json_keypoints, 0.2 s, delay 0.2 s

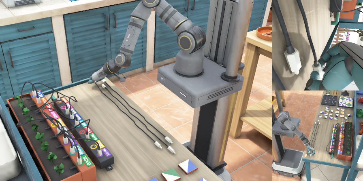R 436 -287 18, 3 -69 -73, 100 3 1, 2, tips 15 28 89, 15 49 90, 5 36 59. Base. Camera 954 982 841, -44 -72 -54, -85 52 0
{"arm": {"points": [432.5, -205.0, 105.1, 425.1, -287.6, 17.6, 446.8, -286.9, 17.8], "thumb": [15.2, 28.3, 89.1], "index": [15.4, 48.9, 90.4], "middle": [5.3, 36.3, 58.9]}, "base": [0.0, 0.0, 0.000]}

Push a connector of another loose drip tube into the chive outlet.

{"arm": {"points": [452.7, -212.8, 190.5, 449.9, -268.6, 83.8, 469.7, -270.5, 86.1], "thumb": [15.0, 33.2, 87.2], "index": [16.6, 42.9, 88.4], "middle": [5.3, 36.3, 54.5]}}
